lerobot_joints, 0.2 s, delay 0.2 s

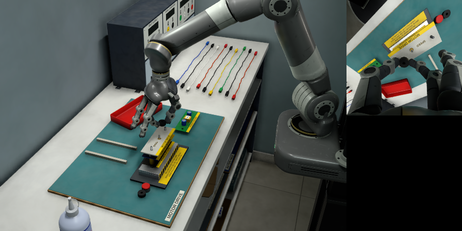R joints -26 21 -20 104 -10 66 -61, 570 85 187, 0 0 -100, 70 71 0, 21, tips 0 -24 176, 30 95 176, 0 21 178, -30 99 175. Torso joints 860. Base. Camera 207 1214 992, 23 -80 -55, -96 -27 -1
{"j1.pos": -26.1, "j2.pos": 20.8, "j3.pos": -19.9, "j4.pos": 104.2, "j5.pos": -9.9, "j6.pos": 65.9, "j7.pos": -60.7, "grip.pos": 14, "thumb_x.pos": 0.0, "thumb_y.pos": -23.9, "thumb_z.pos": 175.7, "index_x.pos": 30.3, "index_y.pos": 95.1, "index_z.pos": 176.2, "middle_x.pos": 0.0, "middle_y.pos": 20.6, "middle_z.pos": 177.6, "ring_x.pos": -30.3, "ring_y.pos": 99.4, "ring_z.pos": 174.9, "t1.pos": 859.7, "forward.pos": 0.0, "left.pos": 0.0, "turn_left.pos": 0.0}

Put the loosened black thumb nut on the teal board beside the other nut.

{"j1.pos": -35.3, "j2.pos": 24.2, "j3.pos": -22.4, "j4.pos": 99.3, "j5.pos": -8.2, "j6.pos": 68.9, "j7.pos": -39.5, "grip.pos": 4, "thumb_x.pos": 0.0, "thumb_y.pos": -16.9, "thumb_z.pos": 172.7, "index_x.pos": 30.3, "index_y.pos": 94.4, "index_z.pos": 175.8, "middle_x.pos": 0.0, "middle_y.pos": 8.7, "middle_z.pos": 173.6, "ring_x.pos": -30.3, "ring_y.pos": 99.2, "ring_z.pos": 175.0, "t1.pos": 859.7, "forward.pos": 0.0, "left.pos": 0.0, "turn_left.pos": 0.0}
